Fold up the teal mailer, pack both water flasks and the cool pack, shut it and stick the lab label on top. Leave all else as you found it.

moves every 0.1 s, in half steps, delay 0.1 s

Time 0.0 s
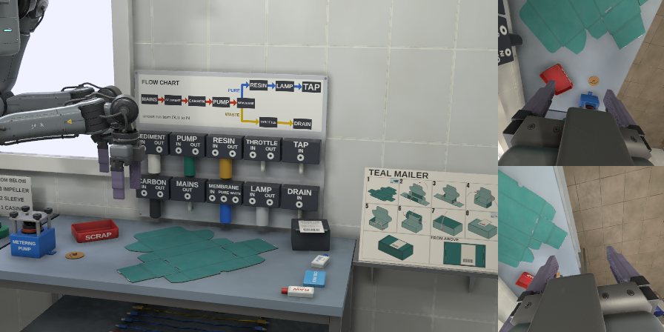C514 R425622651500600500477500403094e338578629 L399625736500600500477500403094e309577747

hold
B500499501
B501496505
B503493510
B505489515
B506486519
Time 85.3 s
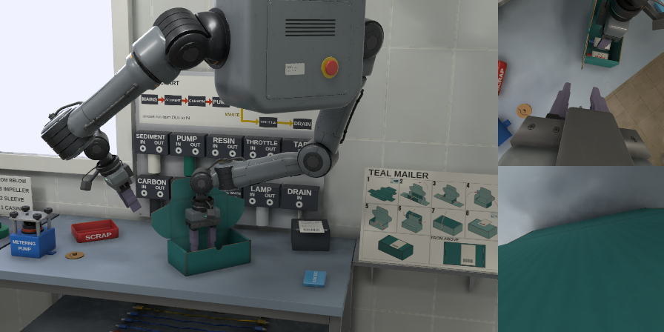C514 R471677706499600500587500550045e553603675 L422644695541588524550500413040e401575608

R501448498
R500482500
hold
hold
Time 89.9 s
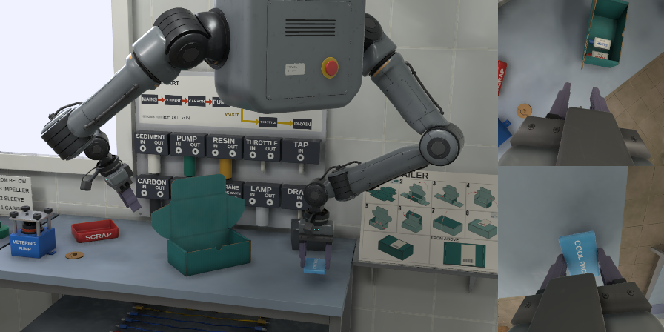C514 R551677676500600500599500484059e623585638 L422645695541588524550500413040e401575608

R418466548500472500500
R408484553500468500500
R406490554500466500500
R406492554500466500500
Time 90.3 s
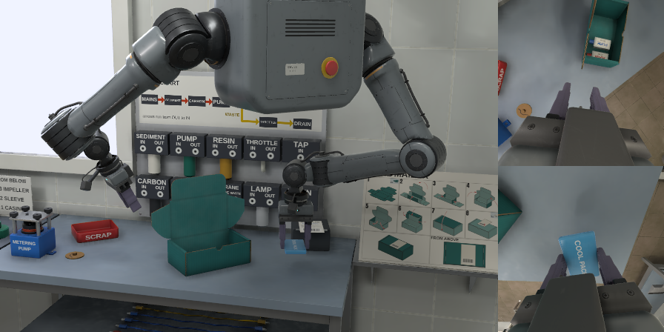C514 R533670687500600500600500507059e605597641 L422644695541588524550500413040e401575608

R408490553500466500500
R406490554500466500500
R406492554500468500500
R406498554500474500500
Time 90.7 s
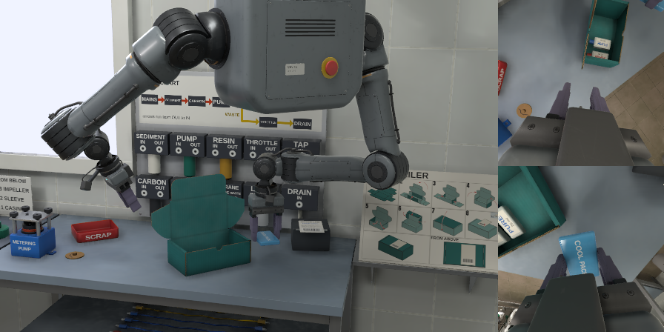C514 R512668699500600500595500532059e584605652 L422645695541588524550500413040e401575608

R409504554500480500500
R408510556499482502500
R410514557499484502500
R430510543502490501500
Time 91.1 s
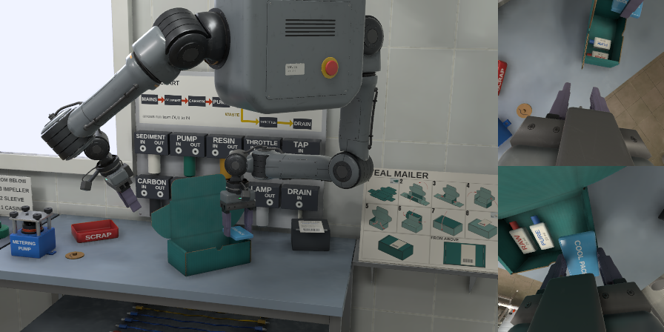C514 R492670711500600499588500547059e565606667 L422645695541588524550500413040e401575608

R468504520
hold
R504500498
hold
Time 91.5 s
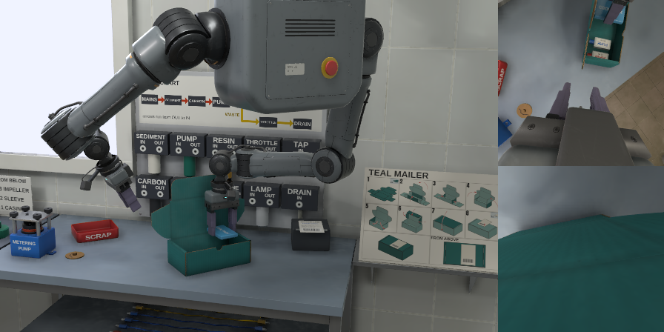C514 R485671715500600500587500550059e562605671 L422645695541588524550500413040e401575608

R500516500
R500548500e500498526
R500568500e501496536
R501570503
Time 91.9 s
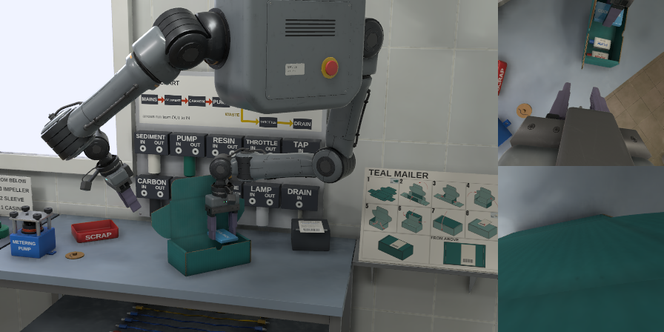C514 R485678715500600500587500550059e562605675 L422645695541588524550500413040e401575608

R500562500
R500548500
R500530500
hold
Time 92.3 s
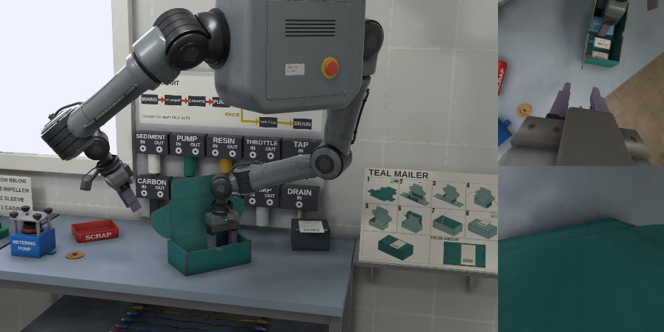C514 R485690715500600500587500550059e561604679 L422644695541588524550500413040e401575608

hold
R502500501
hold
R500500500500500500510
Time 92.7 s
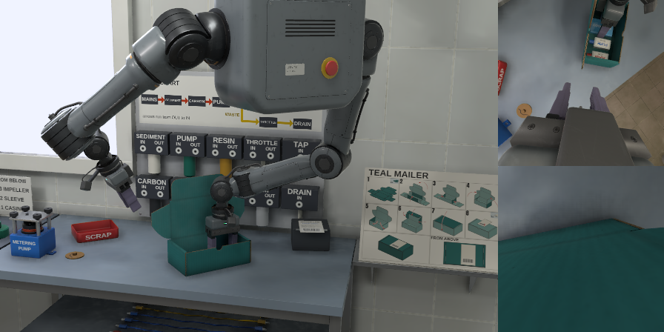C514 R485691715500600500587500550059e561604679 L422644695541588524550500413040e401575608

R498500499500500500506
hold
hold
R500478500
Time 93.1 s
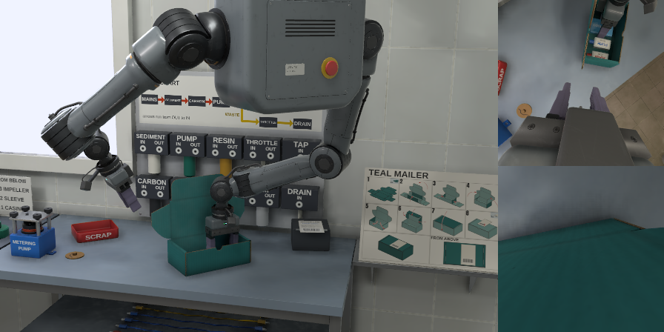C514 R485691715500600500587500550065e561604679 L422644695541588524550500413040e401575608

R500442500
R501416498
R502410497
R502430497
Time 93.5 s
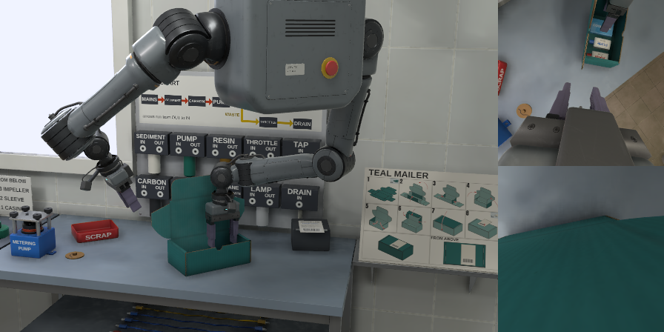C514 R485675715500600500587500549065e562605673 L422644695541588524550500413040e401575608

R501468498
hold
R500500500
hold
R516492508502490501500
